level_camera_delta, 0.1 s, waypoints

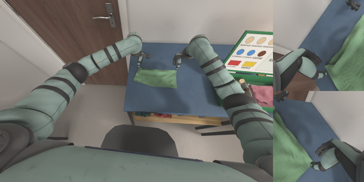R 254 459 428, 1 98 -18, -6 18 98, 27, tips 13 20 104, 18 59 105, 3 59 105. L 14 460 450, -4 98 -17, -26 -18 -95, 27, tips 13 -20 105, 18 -59 105, 4 -59 105. Base. Head 6 54. Camera 1341, -1 88 47, 100 1 0

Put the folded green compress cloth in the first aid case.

R492494500502483501501t500500500i500500500m500500500 L505495490502515499501t499501500i500500500m500501500 B500500500
